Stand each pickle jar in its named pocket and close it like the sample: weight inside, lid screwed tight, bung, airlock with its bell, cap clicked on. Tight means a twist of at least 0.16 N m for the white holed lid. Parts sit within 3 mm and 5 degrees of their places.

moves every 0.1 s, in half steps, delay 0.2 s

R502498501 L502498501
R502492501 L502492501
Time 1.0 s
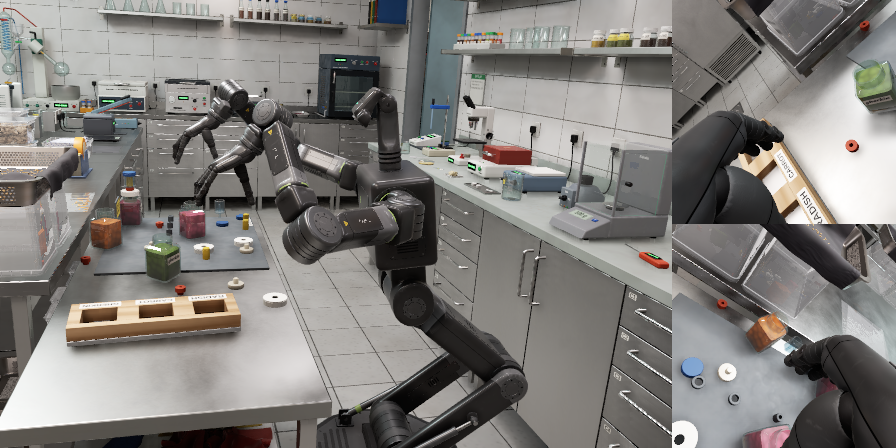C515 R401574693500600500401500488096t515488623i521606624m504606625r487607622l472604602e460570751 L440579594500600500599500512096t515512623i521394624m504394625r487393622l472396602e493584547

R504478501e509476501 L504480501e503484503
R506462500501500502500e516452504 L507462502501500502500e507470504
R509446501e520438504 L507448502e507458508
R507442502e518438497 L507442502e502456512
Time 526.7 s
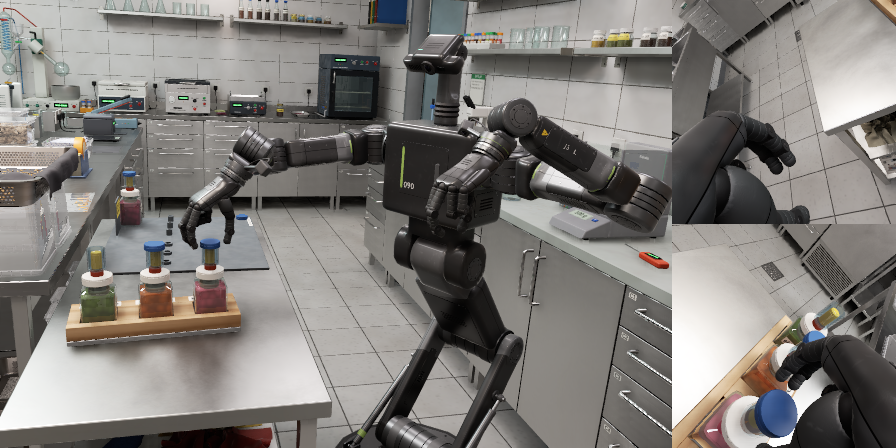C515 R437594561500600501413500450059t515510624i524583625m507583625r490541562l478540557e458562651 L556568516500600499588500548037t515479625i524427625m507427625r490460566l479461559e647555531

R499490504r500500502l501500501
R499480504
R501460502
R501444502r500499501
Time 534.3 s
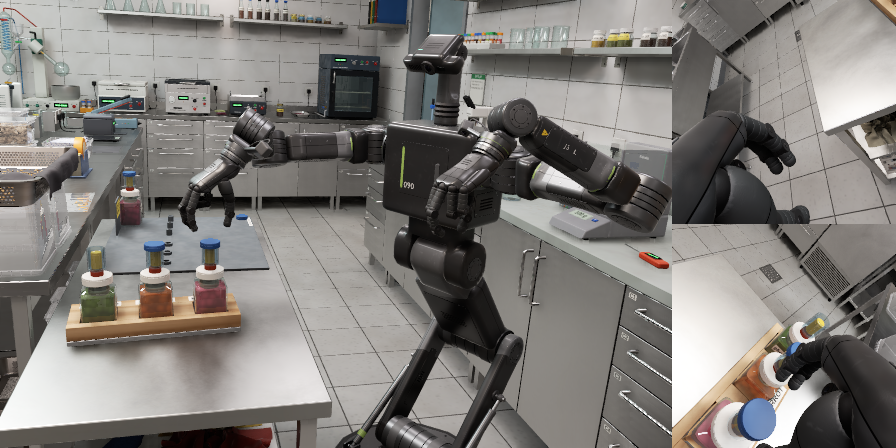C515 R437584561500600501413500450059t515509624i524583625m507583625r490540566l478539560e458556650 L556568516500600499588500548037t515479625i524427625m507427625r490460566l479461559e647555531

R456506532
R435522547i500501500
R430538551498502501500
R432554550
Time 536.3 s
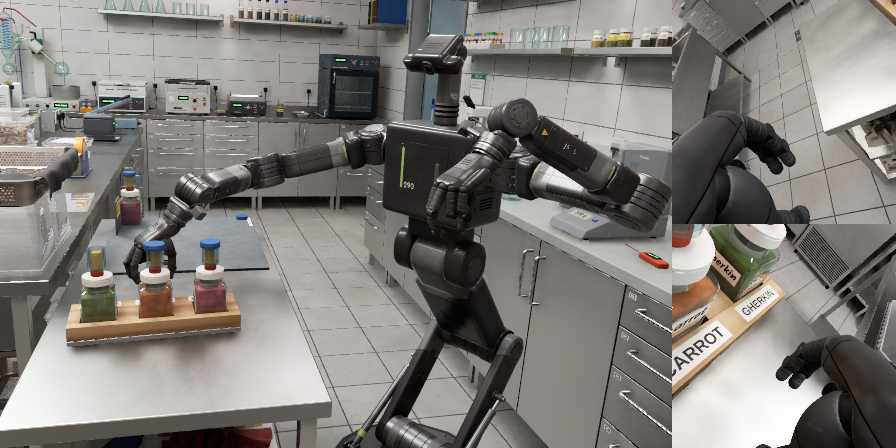C515 R398626588499600500413500451061t515509624i524584625m507585625r490540566l478539560e454575672 L556568516500600499588500548037t515479625i524427625m507427625r490460566l479461559e647555532

hold
R502498499
hold
R501498502
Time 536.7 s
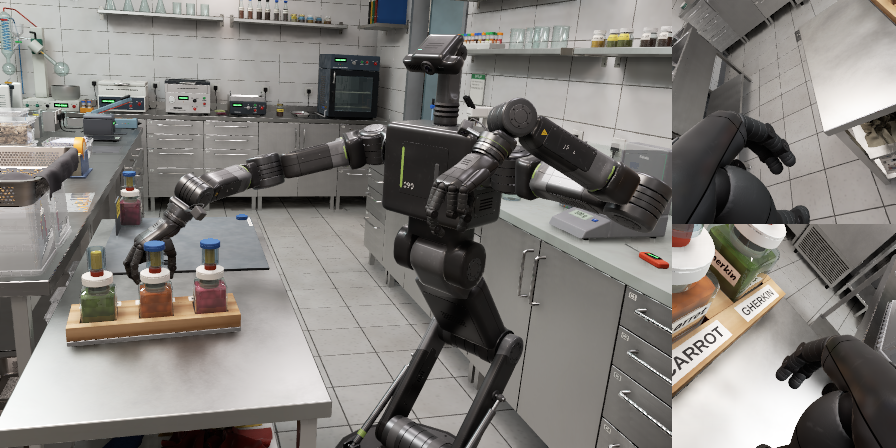C515 R398626588499600500413500451061t515509624i524584625m507585625r490540566l478539560e454575672 L556568516500600499588500548037t515479625i524427625m507427625r490460566l479461559e647555532

B499498495
B498495485
B496492474
B494489463
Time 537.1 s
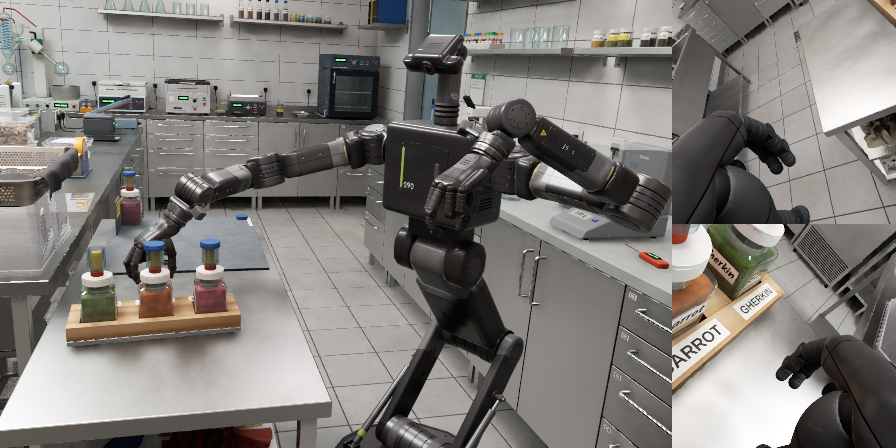C515 R397626590499600500412500452061t515509624i524584625m507585625r490540566l478539560e454575673 L555568516500600500588500547037t515479625i524427625m507427625r490460566l479461559e647555531

B492486454
B491483445
B489481438
B488479431
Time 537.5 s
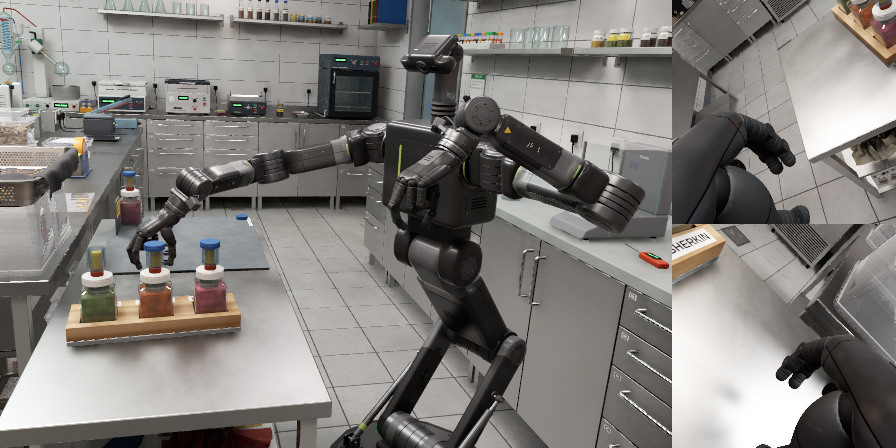C515 R390626617499600500407500463061t515509624i524584625m507585625r490540566l478539560e456575690 L538568525500600499593500536037t515479625i524427625m507427625r490460566l479461559e633555529

B487478426
B486477422
B486476421
B486476420
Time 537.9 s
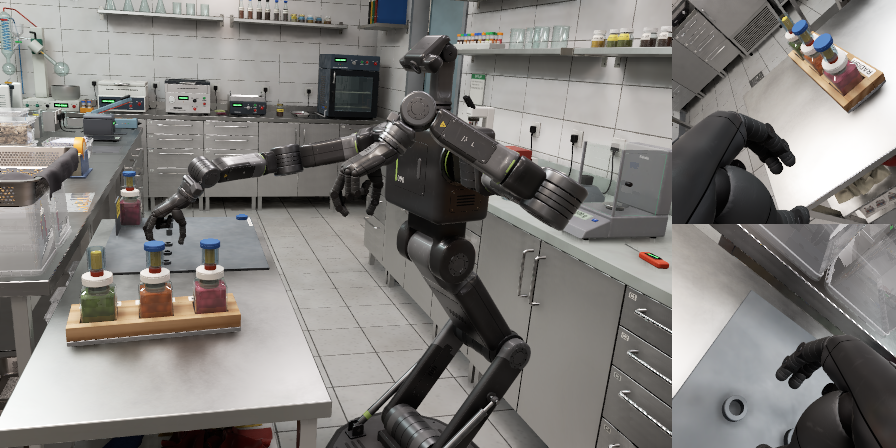C515 R386626666500600500401500483061t515509624i524584625m507585625r490540566l478539560e465575722 L511568545500600499599500516037t515479625i524427625m507427625r490460566l479461559e606555529

B486476420
B486477423
B487478428
B489479433
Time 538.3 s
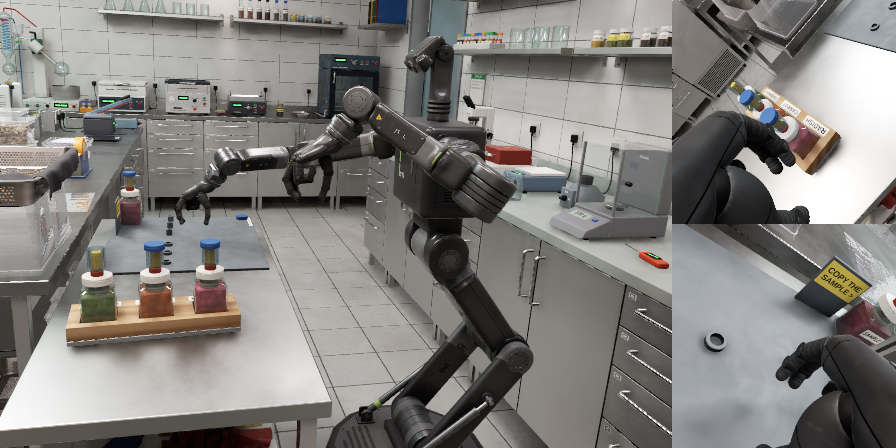C515 R394626722500600500400500507061t515509624i524584625m507585625r490540566l478539560e484575757 L487568575500600499600500492037t515479625i524427625m507427625r490460566l479461559e576555537

B490481439
B491484447
B492487455
B494490465
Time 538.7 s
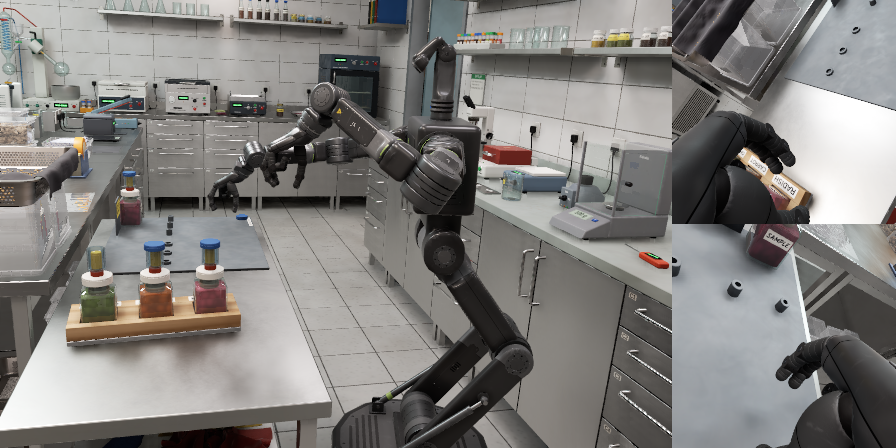C515 R410626765500600500403500526061t515509624i524584625m507585625r490540566l478539560e507575783 L473568603500600499596500473037t515479625i524427625m507427625r490460566l479461559e551555549

B496493476
B498496487
hold
hold
